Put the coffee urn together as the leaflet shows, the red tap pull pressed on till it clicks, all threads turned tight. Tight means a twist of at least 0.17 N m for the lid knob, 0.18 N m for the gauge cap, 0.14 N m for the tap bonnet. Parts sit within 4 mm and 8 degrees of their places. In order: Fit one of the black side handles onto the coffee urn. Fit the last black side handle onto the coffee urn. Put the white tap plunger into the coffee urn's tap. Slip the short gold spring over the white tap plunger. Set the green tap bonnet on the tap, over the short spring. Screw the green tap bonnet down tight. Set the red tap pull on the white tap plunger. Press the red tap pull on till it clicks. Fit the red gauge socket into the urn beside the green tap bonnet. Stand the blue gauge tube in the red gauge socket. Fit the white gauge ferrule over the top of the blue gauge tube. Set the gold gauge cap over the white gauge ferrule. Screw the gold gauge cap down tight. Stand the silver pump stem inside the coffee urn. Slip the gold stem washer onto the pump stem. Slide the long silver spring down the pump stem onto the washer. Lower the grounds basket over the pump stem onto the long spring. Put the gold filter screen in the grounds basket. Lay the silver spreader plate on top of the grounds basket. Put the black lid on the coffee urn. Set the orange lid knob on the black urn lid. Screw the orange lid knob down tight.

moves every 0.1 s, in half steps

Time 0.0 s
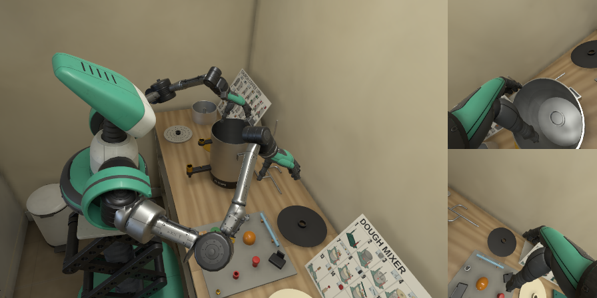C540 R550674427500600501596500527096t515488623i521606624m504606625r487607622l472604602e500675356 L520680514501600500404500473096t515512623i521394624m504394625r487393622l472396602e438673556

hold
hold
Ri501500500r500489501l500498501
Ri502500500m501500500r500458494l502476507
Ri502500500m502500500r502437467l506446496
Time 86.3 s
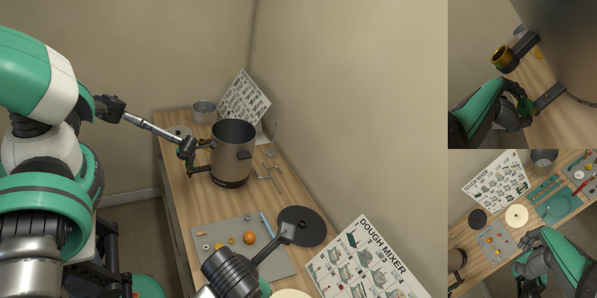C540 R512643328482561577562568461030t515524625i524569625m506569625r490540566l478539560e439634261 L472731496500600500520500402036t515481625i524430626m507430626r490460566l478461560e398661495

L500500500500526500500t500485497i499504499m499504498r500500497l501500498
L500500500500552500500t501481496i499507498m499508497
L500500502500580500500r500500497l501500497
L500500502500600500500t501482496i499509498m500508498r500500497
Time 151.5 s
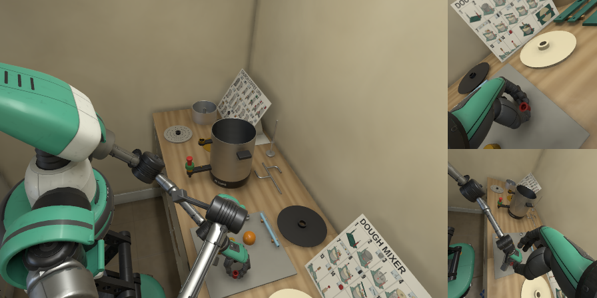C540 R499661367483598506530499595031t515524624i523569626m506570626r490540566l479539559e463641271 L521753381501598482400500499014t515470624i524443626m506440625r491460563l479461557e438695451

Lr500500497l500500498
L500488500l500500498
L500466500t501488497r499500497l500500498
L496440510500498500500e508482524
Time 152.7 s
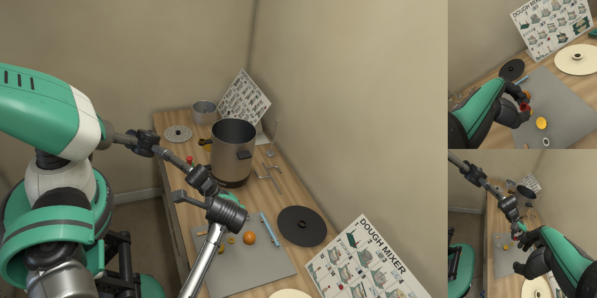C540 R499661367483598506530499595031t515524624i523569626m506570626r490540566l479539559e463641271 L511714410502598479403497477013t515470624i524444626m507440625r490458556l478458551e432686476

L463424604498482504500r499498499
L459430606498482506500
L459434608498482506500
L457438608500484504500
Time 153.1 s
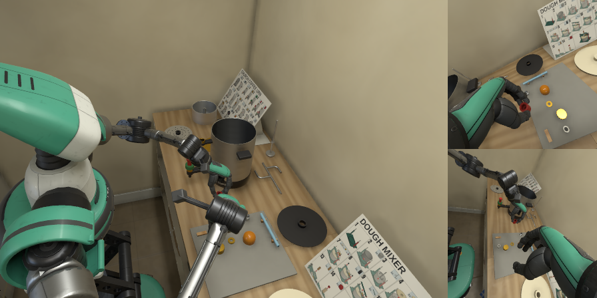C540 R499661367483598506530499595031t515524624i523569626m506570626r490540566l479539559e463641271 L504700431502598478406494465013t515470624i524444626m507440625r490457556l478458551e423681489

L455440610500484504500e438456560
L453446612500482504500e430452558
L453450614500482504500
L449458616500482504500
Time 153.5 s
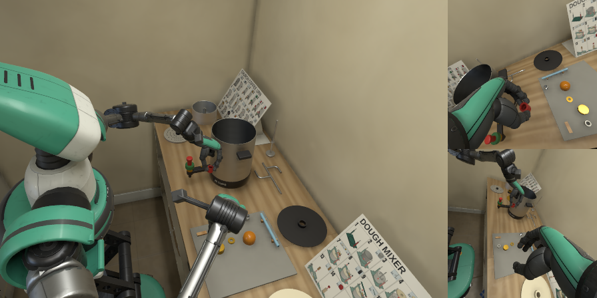C540 R499661367483598506530499595031t515524624i523569626m506570626r490540566l479539559e463641271 L496691450503598478411493456013t515470624i524444626m507440625r490457556l478458551e409672500

L447466616500482502500
L447472616500482502500t503487496
L447480618502482502500t503489498i498507498m499505498
L445490618502480502500
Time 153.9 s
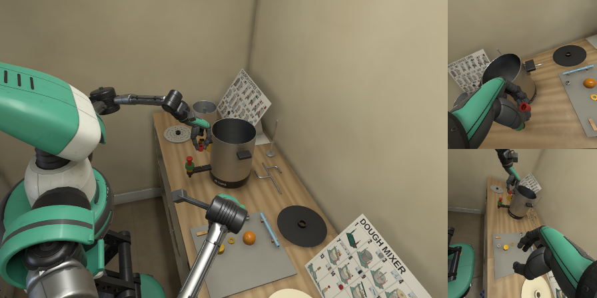C540 R499661367483598506530499595031t515524624i523569626m506570626r490540566l479539559e463641271 L485685477505598479418492444014t516471625i524444626m506440625r490457556l478458551e389660507

L445504618504478500500m500505498
L449522614504476500500t502488497i498507497
L455540612504474498500
L467564602504472498500t501487496e460436486
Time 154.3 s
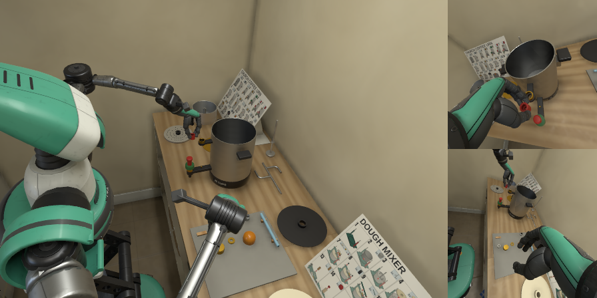C540 R499661367483598506530499595031t515524624i523569626m506570626r490540566l479539559e463641271 L476689497508598482427493432014t516471625i524444626m507441625r490457556l478458551e370637507

L479586588506472498500t501486496i498508497m500506498
L496606568506472498500t502484495i498509497m499506497
L510616552506472496500m499507497
L522622532506474496500
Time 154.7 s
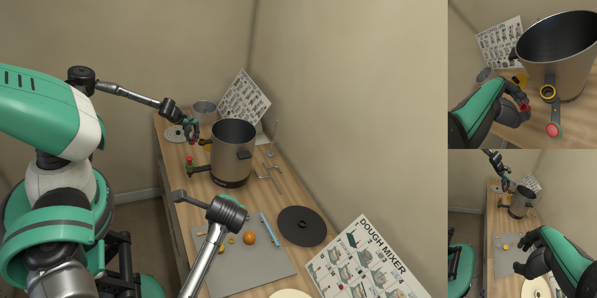C540 R499661367483598506530499595031t515524624i523569626m506570626r490540566l479539559e463641271 L475709512512598487441497419013t516470625i524443626m506441625r490457556l478458551e371640507

L532624514506474496500
L536608484506478498500
L538578448504484498500
L536542428502490498500
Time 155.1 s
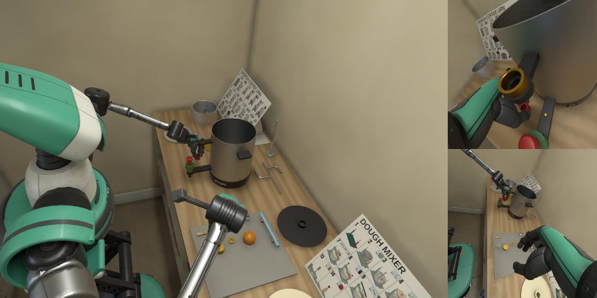C540 R499661367483598506530499595031t515524624i523569626m506570626r490540566l479539559e463641271 L482731509516598492454500411013t516470624i524443626m506441625r490457556l478458551e379661507

L528516428502496498500
L516502450t501485496i498510496e522526492
L506498474
hold
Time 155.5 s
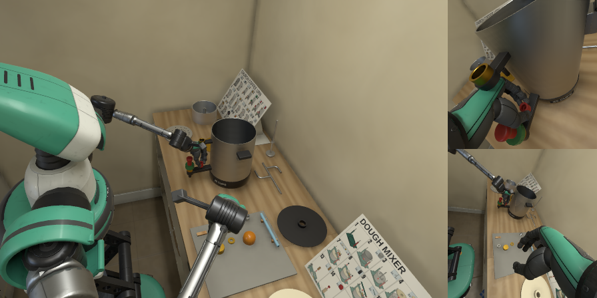C540 R499661367483598506530499595031t515524624i523569626m506570626r490540566l479539559e463641271 L485732500516598493455501411013t515470625i524444625m506441625r490457556l478458551e384668505

hold
hold
L504500502500500502500
L506500504500500506500
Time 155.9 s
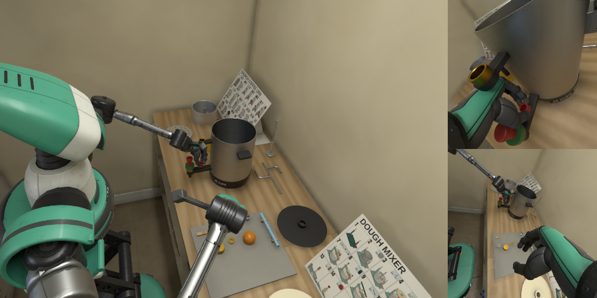C540 R499661367483598506530499595031t515524624i523569626m506570626r490540566l479539559e463641271 L485732500516599493455500411013t515470625i524444625m506441625r490457556l478458551e385669505

L506502504
L504504502
L502508502
L500510500
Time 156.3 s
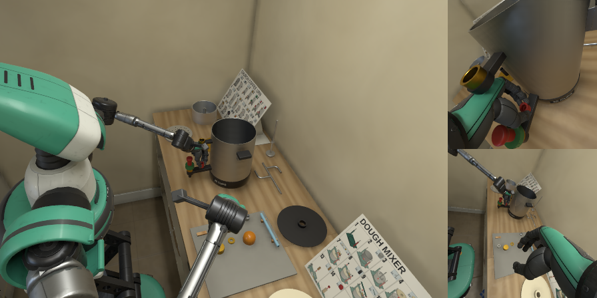C540 R499661367483598506530499595031t515524624i523569626m506570626r490540566l479539559e463641271 L486733501514599493455500411013t515470625i524444625m506441625r490457556l478458551e386670504

L498512500
L500510500
hold
hold
hold
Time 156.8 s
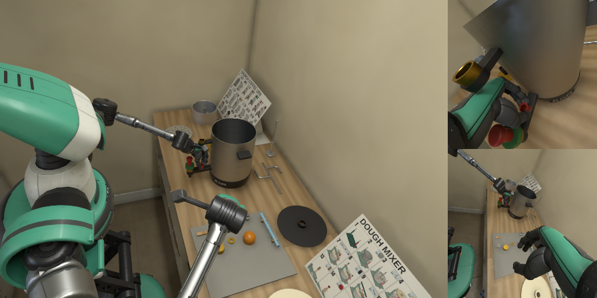C540 R499661367483598506530499595031t515524624i523569626m506570626r490540566l479539559e463641271 L486735501514599492455500411013t515471625i524444625m506441625r490457556l478458551e386671504

Rt500499500i500502500m500499499
Rt500492502i499511502m500491494
Rt500479502i496524502m499478478
Rt500470499i493530498m500478464
Rt500473497i494523496m501486460
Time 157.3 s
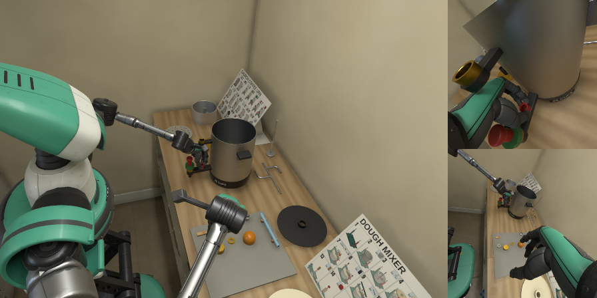C540 R499661367483598506530499595052t515504626i520594627m505548602r490540566l479539559e463641271 L486735501514599492455500411013t515471625i524444625m506441625r490457556l478458551e386671504

Ri496511496m501496474
hold
Ri499502499m500500496
hold
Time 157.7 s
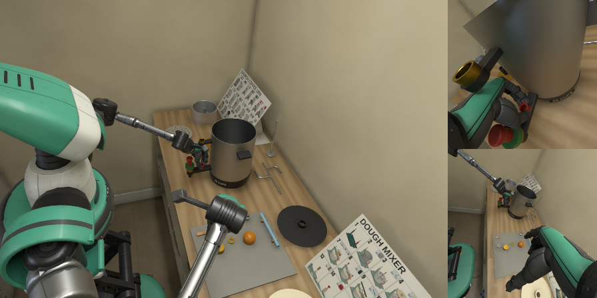C540 R499661367483598506530499595072t515488623i515606623m506544575r490540566l479539559e463641271 L486735501514599493455500411013t515471625i524444625m506441625r490457556l478458551e386671504

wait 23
L500502500t502486496i498508497m500505498
Lt501494499i499504499m500502499
Lt500501500i500499500m500499500
Li500499500
Lt500501500i500498500m500498500
L498498502t500502500i500498500m500498500
L488488510t500504500i500496500m500496500
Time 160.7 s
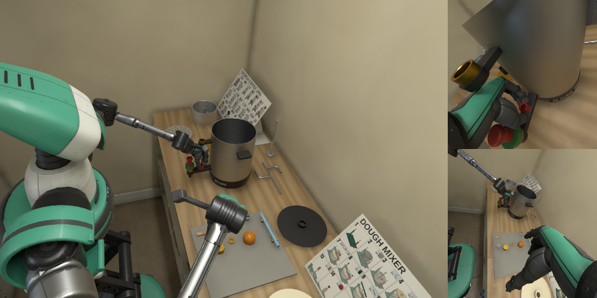C540 R499661367483598506530499595072t515488623i515606623m506544575r490540566l479539559e463641271 L486735501514599492455499411018t515473625i524441626m506438625r490457556l478458551e386671504

L480478526t500504500i500491500m500495500r500502504l501502502
L480472554t500502500i500493500l501503503
L483470578498500500500t500499500r500502507l500502505
L477458586486500496500t501497500r500500504
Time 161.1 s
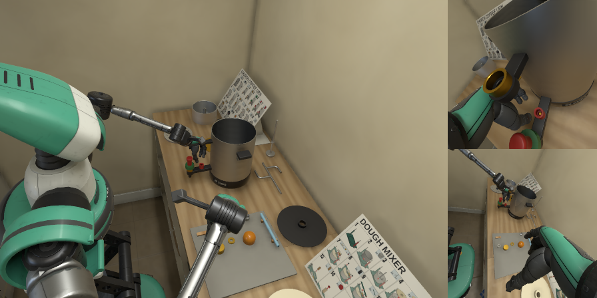C540 R499661367483598506530499595072t515488623i515606623m506544575r490540566l479539559e463641271 L483731508514599493455500411027t514476625i524434626m506434625r490459559l479461554e381664506

L468446574474502490500r500500502l501500502
L456430546462504484500r500500502l501500502
L448424518454504482500
L442416498450504480500r500500502l500500502e446368480
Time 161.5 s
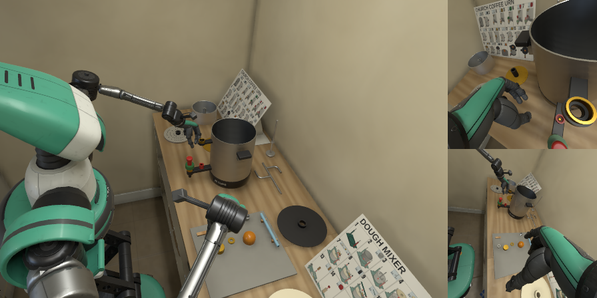C540 R499661367483598506530499595072t515488623i515606623m506544575r490540566l479539559e463641271 L475718520522593469452483414025t515473625i524433626m506433625r490459564l479461558e371641507

L442416494452502480500r500500502e442396470
L444418494454502480500l500500501e440432466
L448430492456502482500r500501501
L458444492464504486500
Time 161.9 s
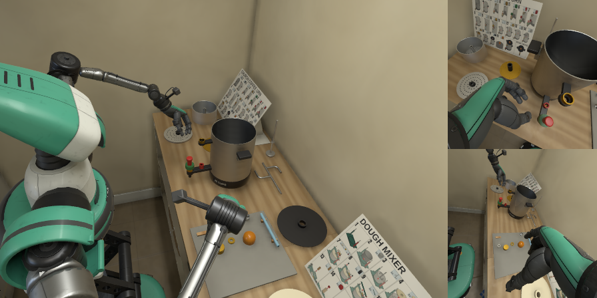C540 R499661367483598506530499595072t515488623i515606623m506544575r490540566l479539559e463641271 L464701518533575443448464422025t515473625i524433626m506433625r490459566l478461559e360625501

L470458492474504490500
L484478494484504494500
hold
hold
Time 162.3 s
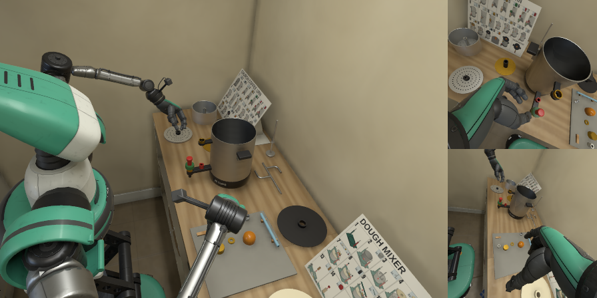C540 R499661367483598506530499595072t515488623i515606623m506544575r490540566l479539559e463641271 L460695517536566434445458428025t515473625i524433626m506433625r490460566l478461559e355625499

L502500498
hold
hold
hold
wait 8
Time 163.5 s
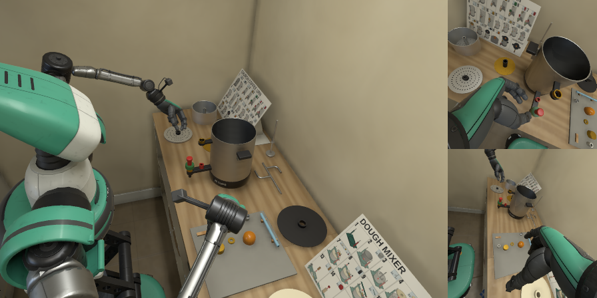C540 R499661367483598506530499595072t515488623i515606623m506544575r490540566l479539559e463641271 L461695517535566434445458428025t515473625i524433626m506433625r490460566l478461559e356625499

B500502507
B501508522
B501515541
B502522556
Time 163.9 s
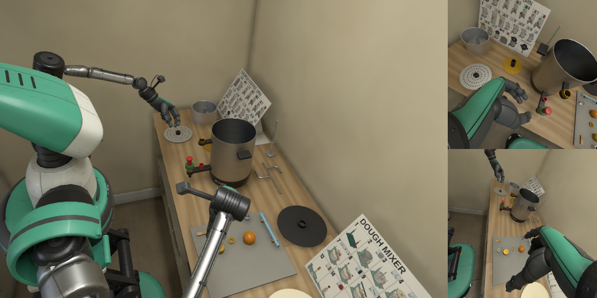C540 R499661377483598505523499597072t515488623i515606623m506544575r490540566l479539559e469641277 L450695524540567437450458424025t515473625i524433626m506433625r490460566l478461559e349625499

B502525563
R496498508 L496502506 B502525563
B501521556
B501515541
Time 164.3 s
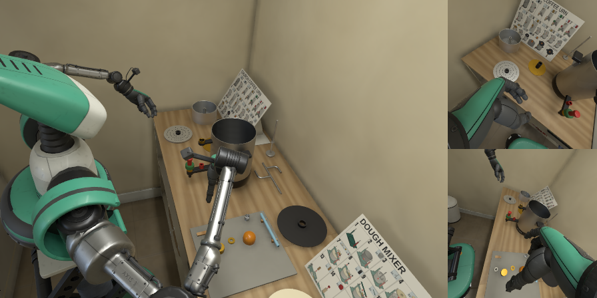C540 R495661405482598501506500600072t515488623i515606623m506544575r490540566l479539559e483641300 L422696541550566444463457417025t515473625i524433626m506433625r490460566l478461559e327625499

B501507521
hold
hold
hold
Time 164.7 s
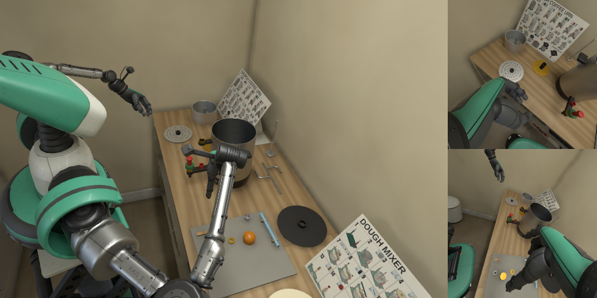C540 R495661407482598502504499600072t515488623i515606623m506544575r490540566l479539559e486641305 L419695542551566445465458416025t515473625i524433626m506433625r490460566l478461559e322625498

hold
hold
hold
hold
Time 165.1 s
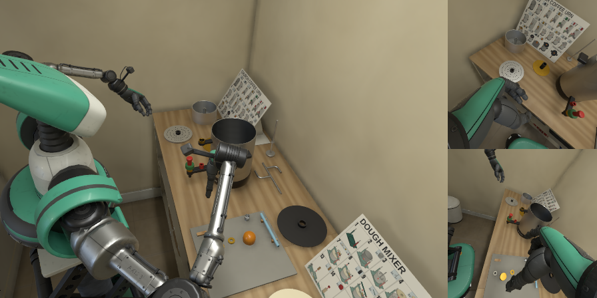C540 R495661407482598501504499600072t515488623i515606623m506544575r490540566l479539559e486641305 L419695542551566445465458416025t515473625i524433626m506433625r490460566l478461559e322625498

hold
hold
hold
hold
hold
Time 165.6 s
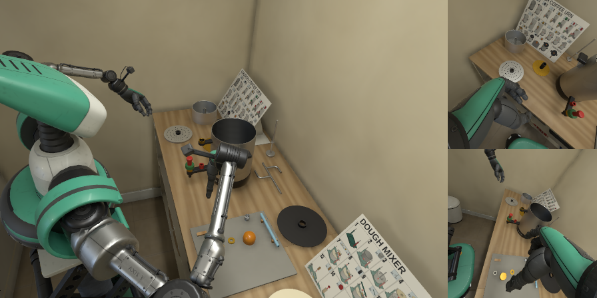C540 R495661407482598502504499600072t515488623i515606623m506544575r490540566l479539559e485641305 L419695542551566445465458416025t515473625i524433626m506433625r490460566l478461559e322625498

hold
hold
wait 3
R516516500500508502500t500508502i500491502
R534534498502516504500t500513502i500485502
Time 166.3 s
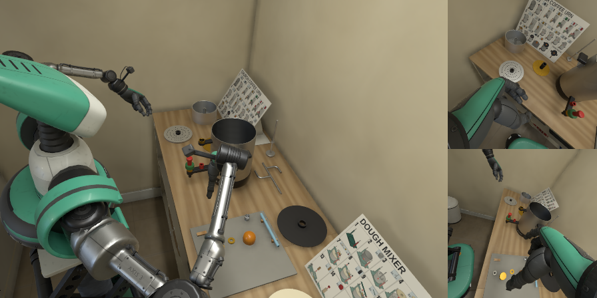C540 R496661407482598502505499600069t515489623i515603624m506544575r490540566l479539559e485641305 L419695542551566445465458416025t515473625i524433626m506433625r490460566l478461559e322625498

R554558496504526506500t500515501i500483501
R570574496504532506500t500511500i500487500
R582588499504538508500t500509499i500488500
R588594499506542508500t500511500i500488500
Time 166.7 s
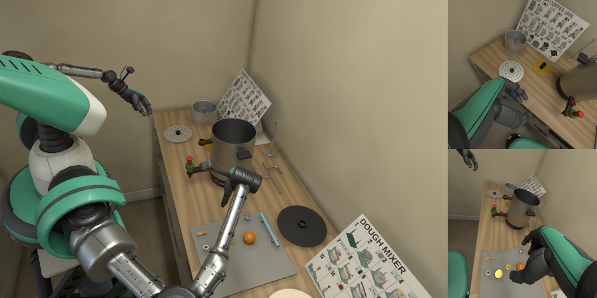C540 R509675407478597509526497597043t515506624i515583625m506544575r490540566l479539559e483644303 L419695542551566445465458416025t515473625i524433626m506433625r490460566l478461559e322625498

R590596499506544508500t500512500i500488500
R590594499506544508500t500511500i500495500
R590594501506544506500t500505500
R590596501506544506500t500503499i500494499m500500499r500500499l500501500
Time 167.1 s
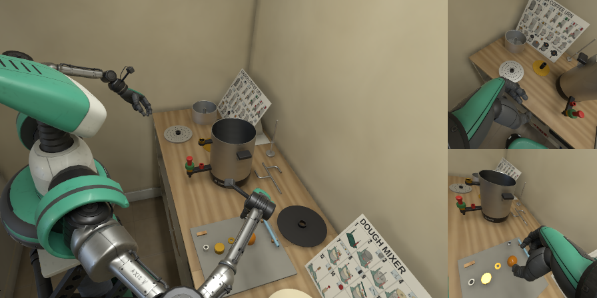C540 R529696407476595521557496582025t515519624i515574625m506544575r490540566l479539559e484648304 L419695542551566445465458416025t515473625i524433626m506433625r490460566l478461559e322625498

R590596501506544506500t500499500i500498500r501500500
R590596501506544508500t500501500r501500500e522522532
R590596499506544508500t501509499i501493499m500500499r500500499l500500499
R590594495508544506500t500502500i499500500m500500501r499500500l500500501
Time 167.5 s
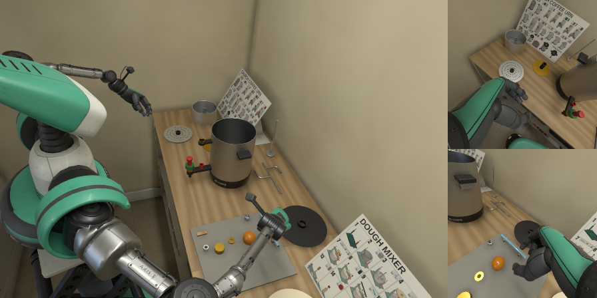C540 R547715407477592532578498562017t516523624i516568625m506544573r490540566l479539559e488653310 L419695542551566445465458416025t515473625i524433626m506433625r490460566l478461559e322625498

R586598489510544506500t500504500i500497500m500500501l500500501
R582598485512544508500t499498501i499504501
R570598484512540508500
R556594490510534508500
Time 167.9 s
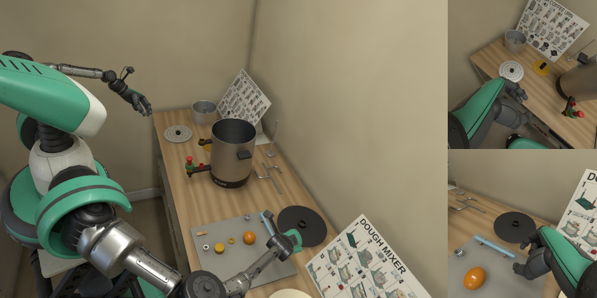C540 R563735405482588545593499538020t515522625i515571626m506544574r490540566l478539560e491662318 L419695542551566445465458416025t515473625i524433626m506433625r490460566l478461559e322625498

R530580506506522504500
R508560518
R498532516502504498500e506510522
hold
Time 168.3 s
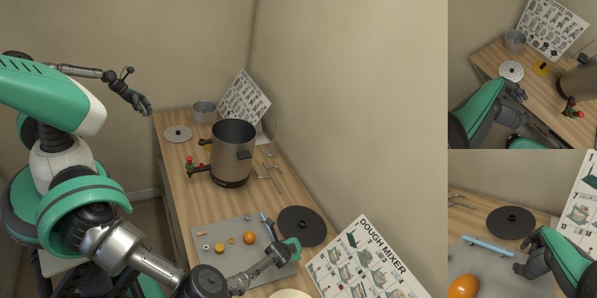C540 R565745407484587548595500531021t515522625i515571626m506544574r490540566l478539560e493668325 L419695542551566445465458416025t515473625i524433626m506433625r490460566l478461559e322625498

R502498502
hold
hold
hold
R498506512498500500500t500505500i500496500
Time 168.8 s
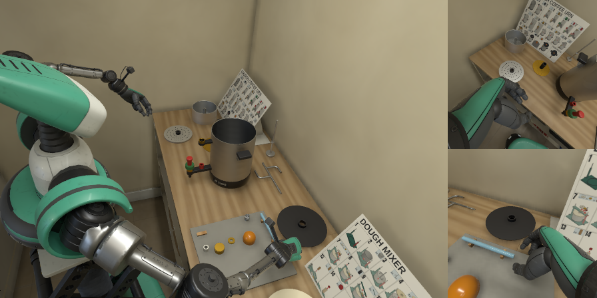C540 R565745407485586548595500531021t515522625i515571626m506544574r490540566l478539560e493667325 L419695542551566445465458416025t515473625i524433626m506433625r490460566l478461559e322625498

R498516522498502500500t500507500i500493500
R496526528t500507500
R496532520t500506500i500493500
R494524512t500505500i500493500
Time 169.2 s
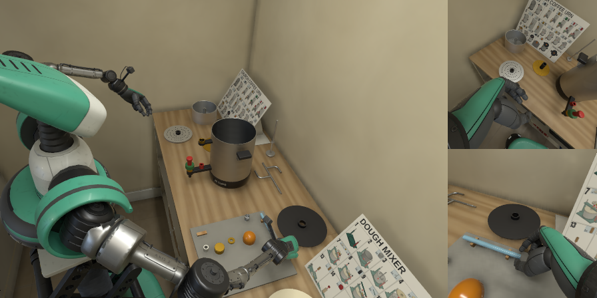C540 R564751412485587547595500530008t515531625i515563626m506544574r490540566l478539560e494670330 L419695542551566445465458416025t515473625i524433626m506433625r490460566l478461559e322625498

R498510506500500500500t500505500i501493500
R500502500t500506500i501493500
Rt500506500i501493500
Rt500502499i500496499
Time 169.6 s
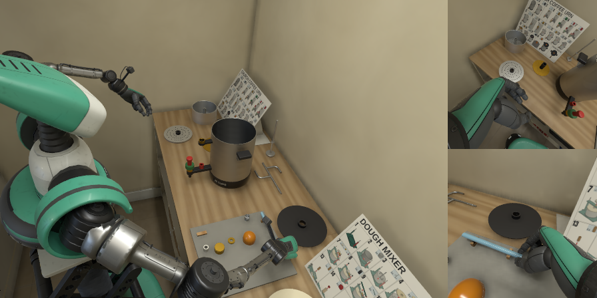C540 R564751412485587547595500530001t515535625i516558627m506544574r490540566l478539560e494671331 L419695542551566445465458416025t515473625i524433626m506433625r490460566l478461559e322625498

Rt500506498i501492497m500500499r500500499l500500499
Rt501508497i502491496m500500497r500500497l501500497
Rt500510497i501494497
Rm500500497r500500497l501500497
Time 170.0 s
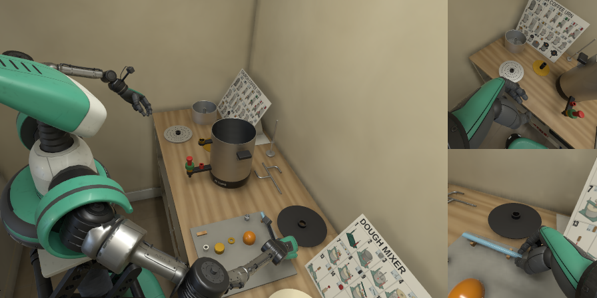C540 R564751412485587547595500530000t515535625i516556626m506544572r490540563l479539557e494671331 L419695542551566445465458416025t515473625i524433626m506433625r490460566l478461559e322625498

Rt500508497m500500497r500500497
Rm500500497l500500498
R500488500t501507498m500500497r500500497l500500498
R500468500
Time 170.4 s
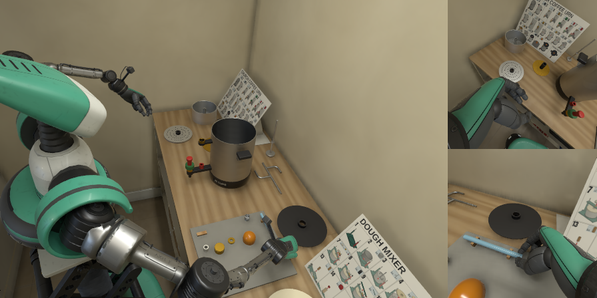C540 R564750412485587547595500530000t515535624i516557626m506544568r490540560l479540554e494670331 L419695542551566445465458416025t515473625i524433626m506433625r490460566l478461559e322625498

R496440506498496496500m500500497r500501498l500501498
R486416518494492488500
R468406534488484480500
R452408550484476470500m500501498r500501499l500501499
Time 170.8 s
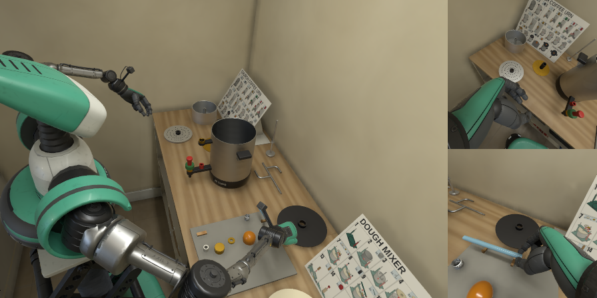C540 R560734417490591541592493537000t515535624i516557626m506544566r490541559l478541553e494663325 L419695542551566445465458416025t515473625i524433626m506433625r490460566l478461559e322625498

R442410562482470464500
R436412570480466460500
R434414572480468462500
R432416574482470464500e512478518
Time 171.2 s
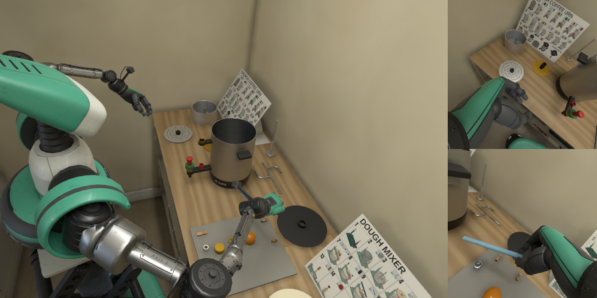C540 R548717430508596528578476558001t515535624i516557626m506545564r490542558l478541552e495659324 L419695542551566445465458416025t515473625i524433626m506433625r490460566l478461559e322625498

R430418572482470466500
R430418572482472466500
R428420574482472468500
R430418574484474470500
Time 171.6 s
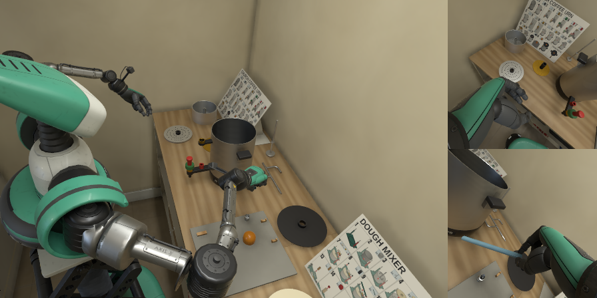C540 R534700444526595519558468575001t515535624i516556626m506545564r490542558l478541552e498655330 L419695542551566445465458416025t515473625i524433626m506433625r490460566l478461559e322625498

R430418574484474470500e518472558
R430420574484474470500e518462564
R430420574484474470500
R430422572484474470500
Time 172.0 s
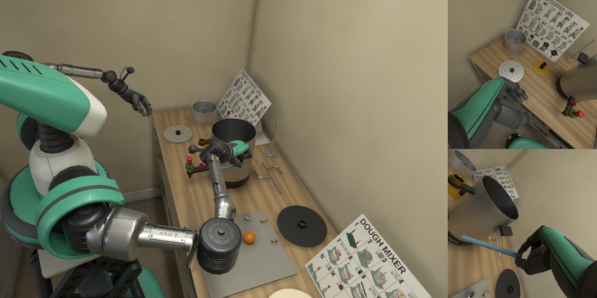C540 R521685458543589515537468587001t515535624i516556626m506545564r490542558l478541552e501648343 L419695542551566445465458416025t515473625i524433626m506433625r490460566l478461559e322625498

R428420574486474470500
R428422574486474470500e497452584
R428424574484474468500e491448586
R430424574484474468500e485444582
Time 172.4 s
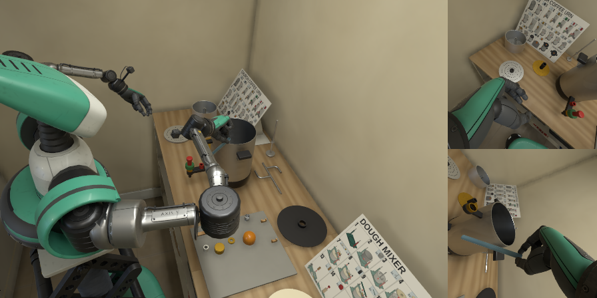C540 R507669473559580515514472595001t515535624i516556626m506545564r490542558l478541552e501639359 L419695542551566445465458416025t515473625i524433626m506433625r490460566l478461559e322625498

R427428576484472466500e477446586
R427428576484470464500
R427434576482470462500
R430438574482470462500
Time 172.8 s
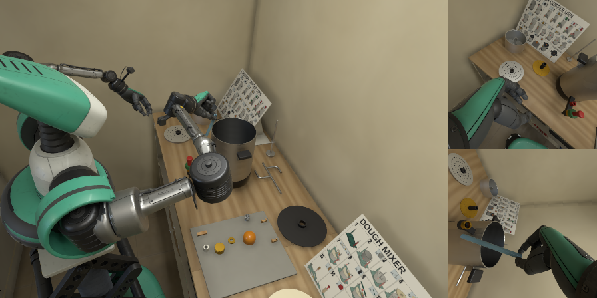C540 R495656487572567518492482598001t515535624i516556626m506545564r490542558l478541552e496629376 L419695542551566445465458416025t515473625i524433626m506433625r490460566l478461559e322625498

R434452570482470462500
R440470562482470464500e460464556
R458496546488476472500e470480542
R478524526494486486500e486500524
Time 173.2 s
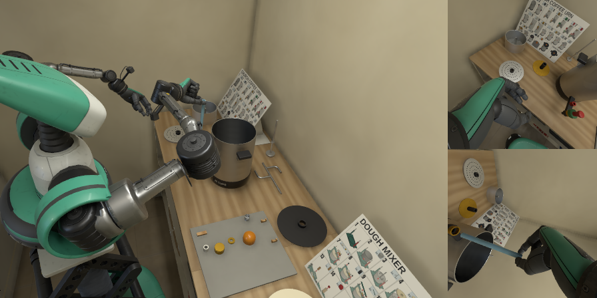C540 R483650500582550527470499595001t515535624i516556626m506545564r490542558l478541552e488622388 L419695542551566445465458416025t515473625i524433626m506433625r490460566l478461559e322625498

R494536508498494496500
R500522500
hold
hold
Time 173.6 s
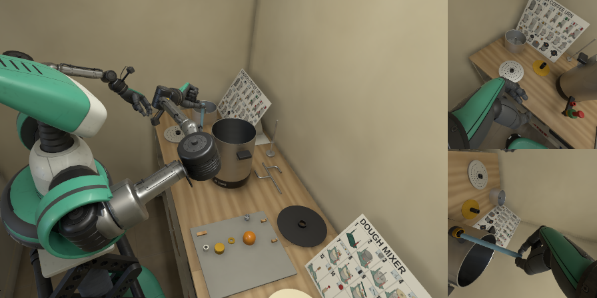C540 R483654501582549528468500595001t515535624i516556626m506545564r490542558l478541552e488624389 L419695542551566445465458416025t515473625i524433626m506433625r490460566l478461559e322625498

hold
hold
hold
R500508500502500496500
R498514500504500494500
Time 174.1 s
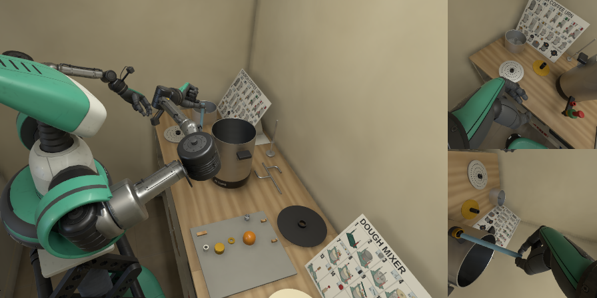C540 R483654501583549528468499595001t515535624i516556626m506545564r490542558l478541552e488624389 L419695542551566445465458416025t515473625i524433626m506433625r490460566l478461559e322625498

R496520502506500492500
R496518502506500492500
hold
hold
